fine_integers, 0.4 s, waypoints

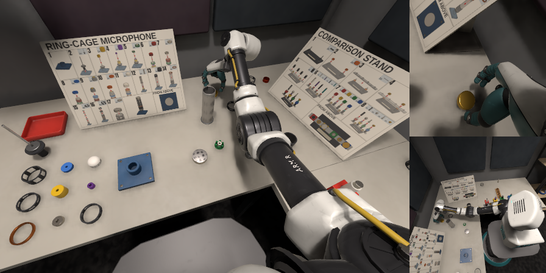R 696 -272 59, 1 0 -100, 77 64 0, 60, tips 15 9 124, 24 84 125, 6 84 125, -10 40 65, -21 39 59. Base. Head -18 48. Camera 122 -28 542, 55 -20 -81, -31 -95 3
69648,-27234,5930,13260,28414,3,6014,1487,907,12442,2354,8395,12543,614,8447,12539,-979,3986,6546,-2125,3879,5930,0,0,0,-3147,8388

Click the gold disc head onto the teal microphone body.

69380,-27255,2613,13165,28514,-32,6064,1492,916,12444,2357,8502,12536,608,8581,12528,-983,3990,6501,-2099,3893,5853,52,-4,2,-3025,8377
